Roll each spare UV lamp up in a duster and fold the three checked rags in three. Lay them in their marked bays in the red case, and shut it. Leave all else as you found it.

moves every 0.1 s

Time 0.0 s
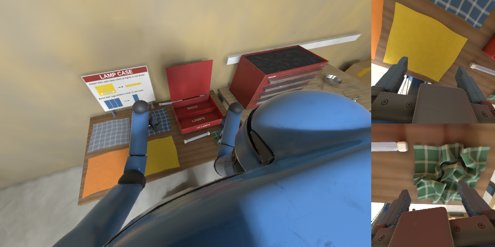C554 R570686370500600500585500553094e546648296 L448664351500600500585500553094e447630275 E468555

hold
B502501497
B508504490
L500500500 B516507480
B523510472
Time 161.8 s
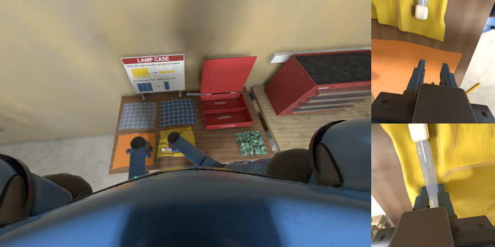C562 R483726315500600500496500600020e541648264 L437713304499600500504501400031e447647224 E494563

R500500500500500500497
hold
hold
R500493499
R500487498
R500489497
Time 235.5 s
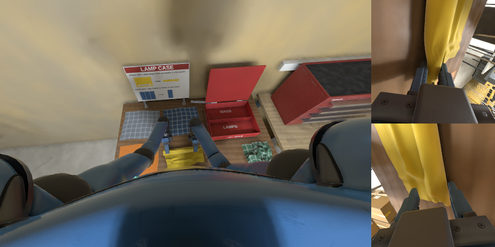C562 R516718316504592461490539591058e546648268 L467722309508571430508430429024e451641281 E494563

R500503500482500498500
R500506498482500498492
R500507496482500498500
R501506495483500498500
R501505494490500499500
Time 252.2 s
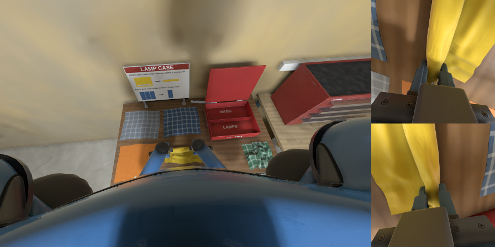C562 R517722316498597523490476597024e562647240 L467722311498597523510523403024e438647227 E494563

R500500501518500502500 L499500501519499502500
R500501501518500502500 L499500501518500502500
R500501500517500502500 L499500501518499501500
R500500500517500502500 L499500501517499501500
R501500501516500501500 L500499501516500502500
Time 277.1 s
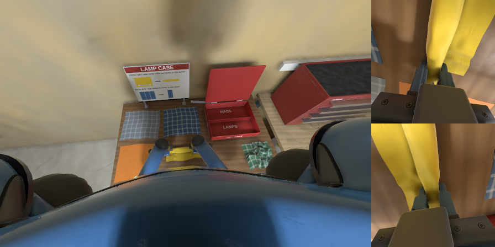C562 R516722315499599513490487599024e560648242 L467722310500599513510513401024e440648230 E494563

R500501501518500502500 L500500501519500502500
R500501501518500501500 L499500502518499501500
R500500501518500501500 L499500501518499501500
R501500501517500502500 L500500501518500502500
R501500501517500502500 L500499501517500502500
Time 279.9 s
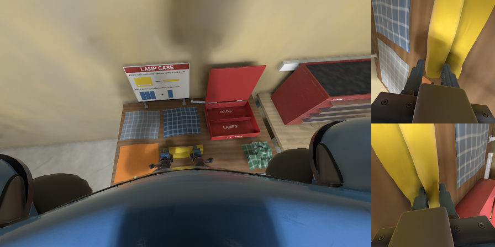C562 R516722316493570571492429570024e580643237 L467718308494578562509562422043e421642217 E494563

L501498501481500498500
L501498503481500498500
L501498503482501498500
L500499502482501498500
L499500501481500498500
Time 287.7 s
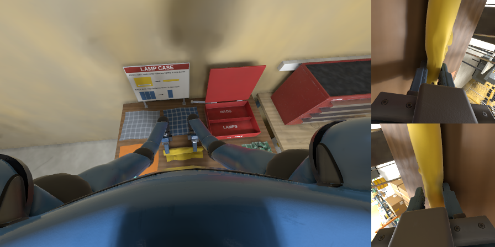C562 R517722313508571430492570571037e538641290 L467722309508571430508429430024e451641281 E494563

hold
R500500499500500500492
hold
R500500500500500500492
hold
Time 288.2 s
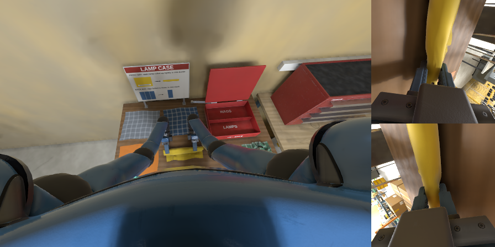C562 R517722314508571430492570571025e538641290 L467722309508571430507429430024e451641282 E494563

R500499500500500500492
hold
hold
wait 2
R500500500506500501500 L500500500507499501500
R500501500512500501500 L500501501513499502500
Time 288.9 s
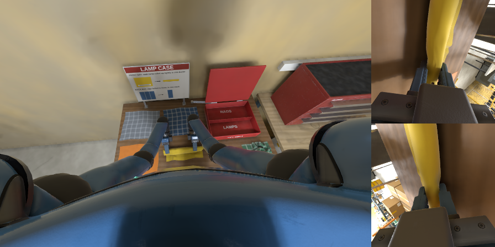C562 R517722313507576435492565575025e539642286 L467722308508575435508434425024e451642278 E494563

R500500498514500502500 L500501499515500502500
R500500498515500502500 L500500499515500502500
R500500499515500502500 L500500500516499502500
R500501501516500502500 L500501502517499502500
R500501501516499502500 L500501502518500502500
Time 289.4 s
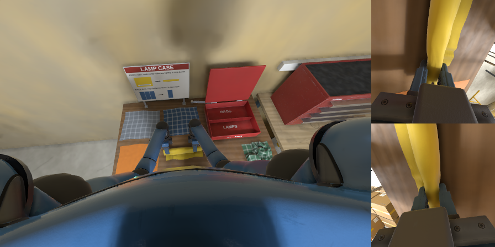C562 R517722314504592461491539592025e546648269 L467722309505592460509460409024e448648259 E494563

R500500501517499502500 L500501501518500502500
R500500500518500502500 L500500501518499502500
R500500500518500502500 L500500501519499502500
R500500500518499502500 L500500501519500501500
R500500501518499502500 L500500502519500501500
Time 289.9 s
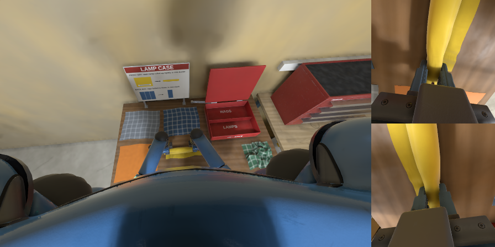C562 R517722315501600495490505599025e554649251 L467722310502600494510494401024e444649240 E494563

R500500501518500502500 L500500502519499502500
R500500501519500502500 L500500502520499502500
R500501501519499502500 L500500501520500502500
R500501501518499502500 L499500501519499502500
R500500501518500502500 L499500502519499502500
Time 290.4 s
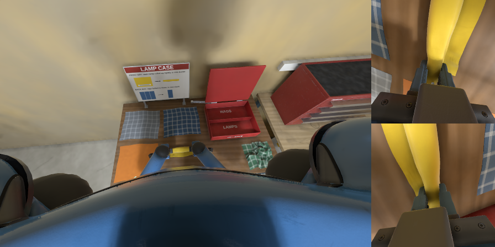C562 R516722316497595530490469595025e565647238 L467722311498595530510530405024e436646224 E494563

R500500501518500502500 L499500502518500502500
R501501500517500502500 L499499501518500502500
R501501500517500501500 L500499501517500502500
R501501500516500501500 L500500501516499502500
R500500501515500501500 L499499501516499501500
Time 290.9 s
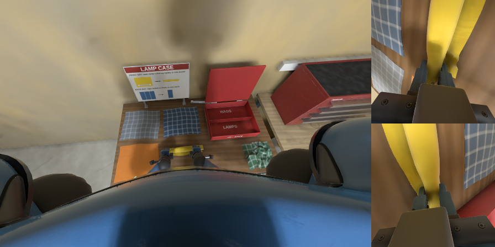C562 R516722316494580559492440580025e576643235 L467722311495581559508559420024e426643218 E494563

R500500501514500501500 L499499501515500501500
R500500500513500501500 L499499501514500501500
R500500500508500501500 L500499500509500501500
hold
hold
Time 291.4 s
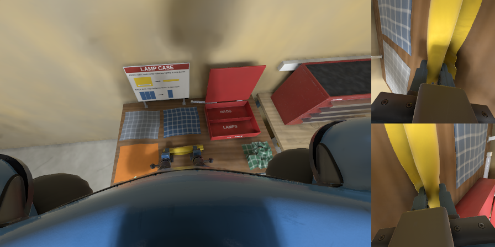C562 R516722316493570571493428569025e580643237 L467722311494570571507571430024e421642220 E494563

L500500501500500500510
L500500501500500500505
hold
L500499500
hold
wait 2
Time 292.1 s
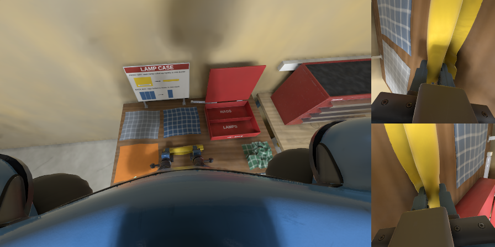C562 R516722316493570571493428570025e580643237 L467722311494571571507571430028e421643220 E494563

hold
R500500500
hold
hold
hold
L500495495500500500515
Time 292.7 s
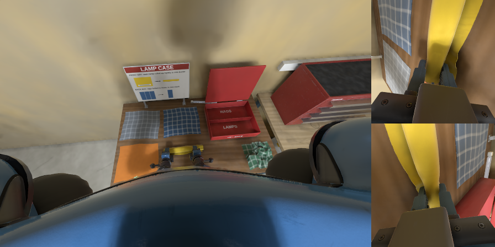C562 R516722316493570571493429570025e580643237 L467722311494570571507571430029e421643220 E494563

L500491491499500500528
L500491492492500499500
L500492494485499498535
L501494498482499498500
L501497501482500498500
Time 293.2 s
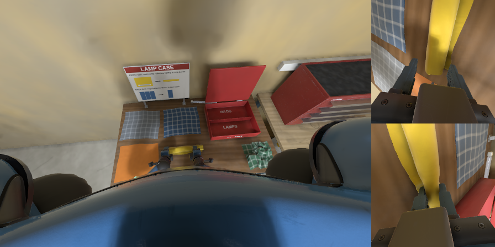C562 R516722316493570571493429570025e580643237 L467717308495584553510554416064e423642217 E494563

L501499502482501498500
L501499503481501498500
L500499503481500498500
L499499502481500498500
L499499502482500499500
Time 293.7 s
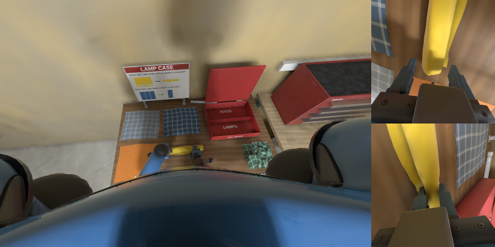C562 R516722316493570571493429570025e580643237 L467717309500598521510520403064e436646223 E494563

L500499502482500499500
L500500502481500498500
L499500502481500498500
L499500502482500498500
L500500502482500499500
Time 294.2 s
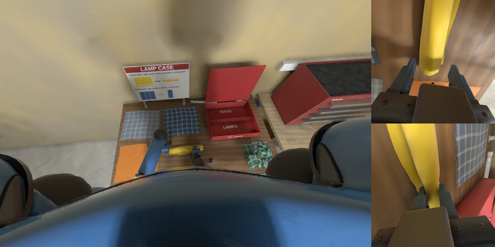C562 R516722316493570571493429570025e580643237 L467717310503599485510485402064e444649240 E494563

L500500502482500499500
L500500503482500498500
L500500502481500498500
L499501502481500499500
L500504500482500498500
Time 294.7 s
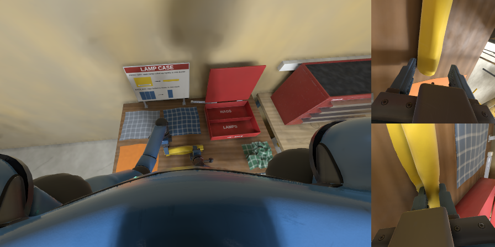C562 R516722316493570571493429570025e580643237 L467718312506587452509451413064e448647262 E494563

L500506498482500498492
L500507496482500499500
L501506495483500499500
L501506494490500499500
L500505495497500499492
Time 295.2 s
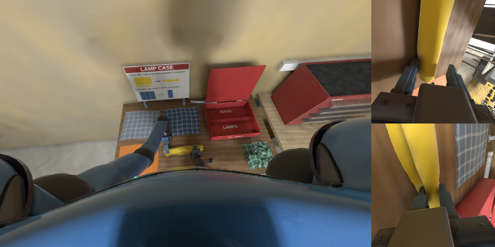C562 R516722316493570571493429570025e580643237 L467721309508571430508430429049e451641281 E494563

L500504494
R500499499 L500502496500500500492
hold
L500500500500500500497
R500500500500500500500
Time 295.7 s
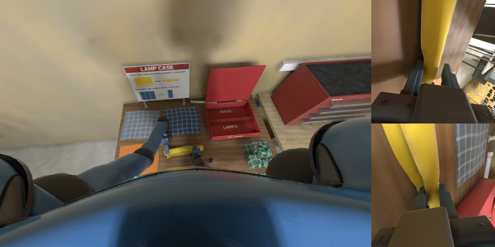C562 R516722316493570571493429570025e580643237 L467722309508571430507429429037e451641281 E494563

hold
L500500500500500500492
R500499500
L500500499500500500492
hold
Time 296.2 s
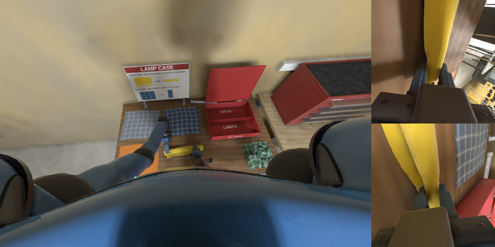C562 R516722316493570571493429570025e580643237 L467722309508571430507429430025e451641281 E494563

L500500500500500500492
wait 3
R500500500500500500510
R500500500500500500505
hold
hold
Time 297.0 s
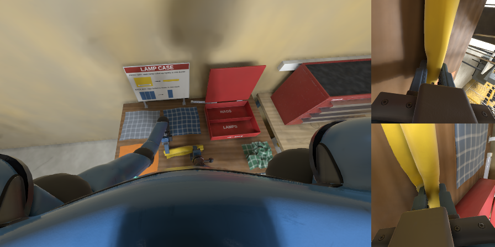C562 R516722316493570571492428569029e580643237 L467722309509571430508429430024e451641282 E494563

hold
hold
hold
hold
R500495496500500500515
R501491492498500500528
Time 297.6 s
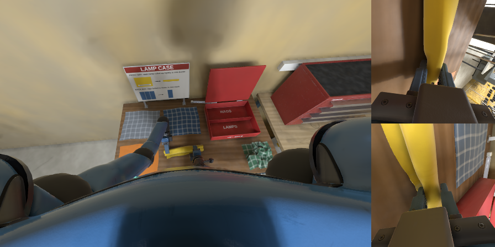C562 R516721315493570571492429570030e581643237 L467722309509571430507429430024e451641281 E494563

R502491491492500499500
R501491494485500498534
R500494498482500498500
R499497501482500498500
R498499502482500498500
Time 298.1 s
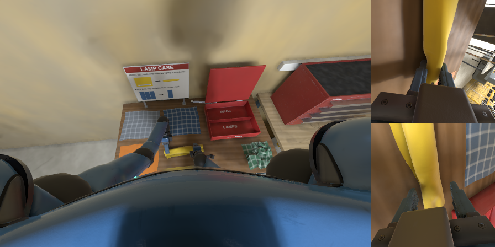C562 R517717313496588548491452587064e577643233 L467722309508571430508430429024e451641282 E494563

R498499502481500498500
R499498502481500498500 L500499500
R500499502482500498500
R500500502482500498500
R500499502482500498500
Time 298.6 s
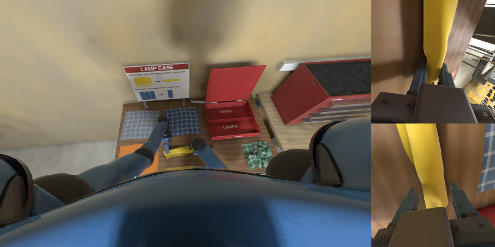C562 R516717315499599514490486598064e563647240 L467722309508571430508430429024e451641281 E494563

R500499502481500498500
R500500502481500498500
R500500503482500498500
R500500503482500498500
R500500502482500498500
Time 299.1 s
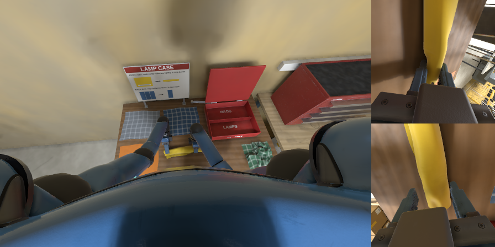C562 R516717316502598478490522597064e552649256 L467722309508571430508430429024e451641281 E494563

R500500502482500498500
R500500502482500498500
R499501502481500498500
R500504500481500498500
R500506498482500498492
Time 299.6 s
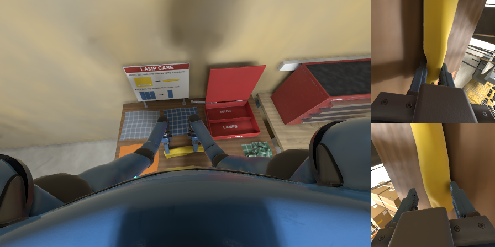C562 R516719316505584445491555583064e543646276 L467722309508571430508430429024e451641281 E494563

R500507496482500498500
R501506495483500498500
R501505494490500499500
R501505494497500499492
R501505495
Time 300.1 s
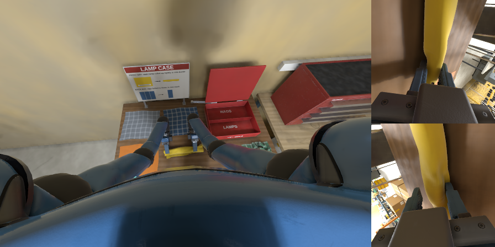C562 R517721314507571430493571570047e538641290 L467722309508571430507429430024e451641281 E494563

R501503497501500500492
hold
hold
hold
hold
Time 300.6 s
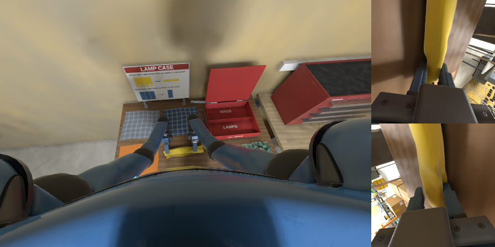C562 R517722313507571430492570571039e538641290 L467722309508571430507429430024e451641281 E494563

R500499500500500500492
hold
R500500499500500500492
R500500499
R500500500500500500492
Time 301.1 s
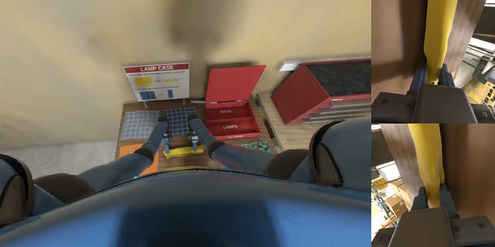C562 R517722313507571430493570571025e538641290 L467722309508571430507429429024e451641281 E494563

hold
R500499500
hold
hold
R500500499501500500500 L500500500501499501500
R500500500506500501500 L500501500506499501500
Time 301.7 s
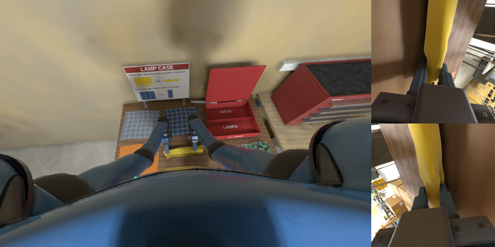C562 R517722314507573432493569572025e538641289 L467722309508572431507431428024e451641280 E494563

R500500500511500501500 L500501500511499501500
R500500499514500501500 L500500500515499502500
R500500499516499502500 L500500500516500502500
R500501499516500502500 L500500500516500502500
R500501500517500502500 L500501501517499502500
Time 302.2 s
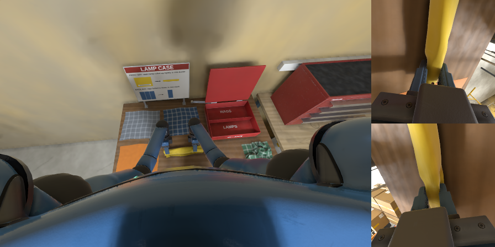C562 R517722314505589455491545589025e544647272 L467722309506589455509455411024e449647263 E494563

R500500501517500502500 L500501501518499502500
R500500502518500502500 L500500502518499502500
R499501501518499502500 L500500501518499502500
R499501500517500502500 L500501501518500502500
R500500500517500502500 L500500501517500502500
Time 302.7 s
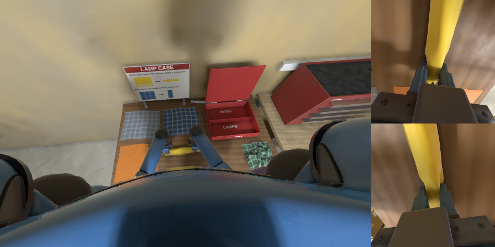C562 R517723315502599488490512599025e552649255 L467723310502599487510487401024e445649243 E494563

R500500501516500502500 L500500501516499501500
R500500501514500502500 L500500501515499501500
R500500501513500502500 L500500502513499501500
R500500500508500501500 L500499501508500501500
L500499500503500500500
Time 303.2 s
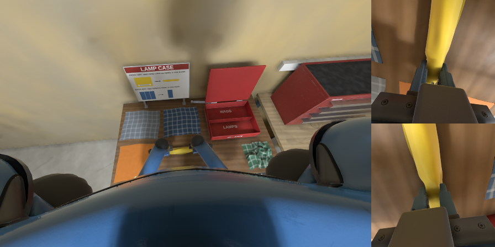C562 R517722315500600510490490599025e559648244 L467722310500600510510510401024e440648231 E494563

hold
hold
hold
R500499500
R500498500 L500499500
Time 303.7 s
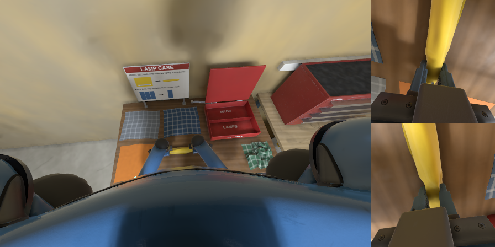C562 R517722315500600509490491599025e559648244 L467722310500600509510509401024e440648231 E494563

R500493500 L501493501500499500500
R501486502 L502486502
R502482503 L503482503
R503480503 L503480504
R504478504 L504478505
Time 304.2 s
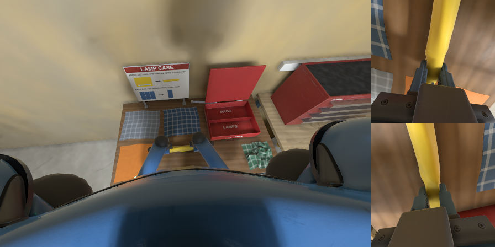C562 R518714317500600509490491599025e559648243 L468714312500600509510509401024e440648231 E494563

R505478506 L506478506
R506478507 L507478507
R507478508 L508478508
R509479509 L510479510
R511480510 L511480511
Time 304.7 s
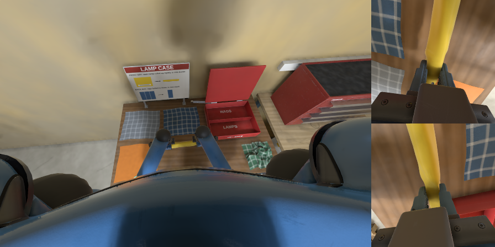C562 R522702321500600509490491599025e558648244 L472702316500600509510509401024e442649236 E494563

R512480511 L512480511
R512481511 L513482511
R513484511 L513484512
R513486511 L513485512
R512487511 L513487511
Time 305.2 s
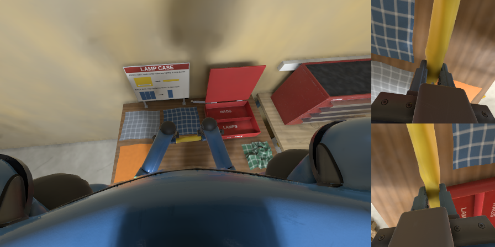C562 R529693327499600509490491599025e555649247 L479692322500600509510509401024e445649245 E494563

R510490509 L511490509
R506494505 L507494505
hold
hold
hold
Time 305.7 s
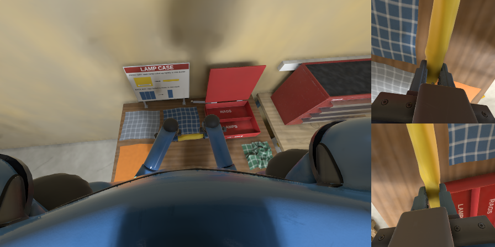C562 R532690329500600509490491599025e554649249 L482690324500600509510509401024e447649249 E494563

hold
L500500501
hold
hold
hold
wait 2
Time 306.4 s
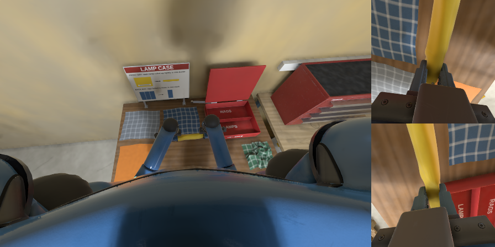C562 R531690329500600509490491599025e554649249 L482691324500600509510509401024e447649249 E494563

hold
B500498500
B500492500
B500484500
B500475500
B500467499
